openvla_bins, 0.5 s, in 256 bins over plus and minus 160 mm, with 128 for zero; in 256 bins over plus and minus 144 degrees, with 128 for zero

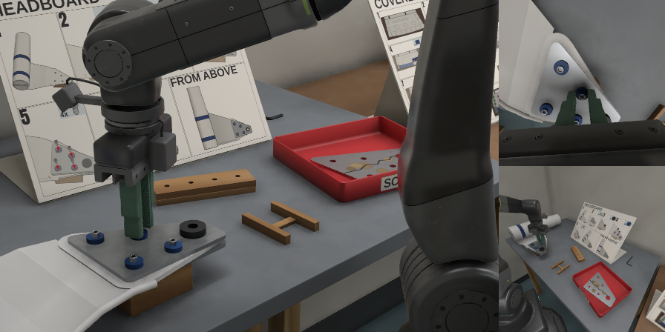R -130 66 979, -1 92 40, 32 -38 87, 18. Base. Camera 530, 1 -92 -40

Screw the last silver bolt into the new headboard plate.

128 128 128 128 128 128 0 128 128 128
